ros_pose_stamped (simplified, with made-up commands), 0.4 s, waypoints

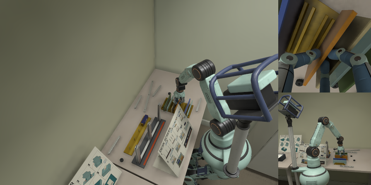R 268 -315 70, 3 0 -100, 98 -19 3, 15, tips 0 -17 146, 12 8 145, -12 8 145. Base. Camera 229 728 1266, 24 -65 -72, -96 -27 -8
pose: {position: {x: 0.2677, y: -0.3147, z: 0.0696}, orientation: {x: 0.770, y: 0.638, z: 0.009, w: 0.010}}
gripper: {position: 0.0147}
thumb: {thumb_x: 0.0000, thumb_y: -0.0166, thumb_z: 0.1461}
index: {index_x: 0.0125, index_y: 0.0079, index_z: 0.1450}
middle: {middle_x: -0.0125, middle_y: 0.0080, middle_z: 0.1450}
base: {forward: 0.0000, left: 0.0000, turn_left: 0.000}

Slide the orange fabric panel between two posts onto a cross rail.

pose: {position: {x: 0.2677, y: -0.3147, z: 0.0636}, orientation: {x: 0.770, y: 0.638, z: 0.009, w: 0.010}}
gripper: {position: 0.0218}
thumb: {thumb_x: 0.0000, thumb_y: -0.0179, thumb_z: 0.1467}
index: {index_x: 0.0173, index_y: 0.0104, index_z: 0.1470}
middle: {middle_x: -0.0172, middle_y: 0.0094, middle_z: 0.1470}
base: {forward: 0.0001, left: 0.0000, turn_left: 0.000}
